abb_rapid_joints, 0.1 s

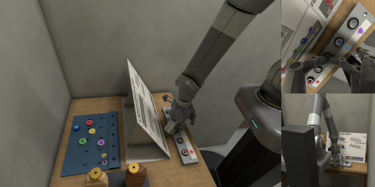R joints -19 31 -21 140 36 17 92, 389 -16 856, -2 -2 -100, -72 -69 3, 6, tips 0 -17 158, 30 95 176, 0 13 161, -30 95 176. Torso joints 807. Base. Camera 559 451 1451, 2 -77 -64, -100 -6 4
MoveAbsJ [-18.6,31.0,-21.3,140.3,36.3,17.4,92.1], vmax, fine, tool0;
g_MoveTo 6.1;
Set_thumb [0.0,-16.6,157.8];
Set_index [30.3,95.2,176.0];
Set_middle [0.0,12.9,160.7];
Set_ring [-30.3,94.8,176.0];
Set_torso [807.2];
Set_base [0.0,0.0,0.0];

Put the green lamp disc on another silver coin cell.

MoveAbsJ [-18.5,31.0,-21.3,140.3,36.3,17.3,92.0], vmax, fine, tool0;
g_MoveTo 13.7;
Set_thumb [0.0,-20.1,157.8];
Set_index [30.3,99.2,174.0];
Set_middle [0.0,17.9,160.7];
Set_ring [-30.3,98.8,174.0];
Set_base [-0.2,0.0,0.0];
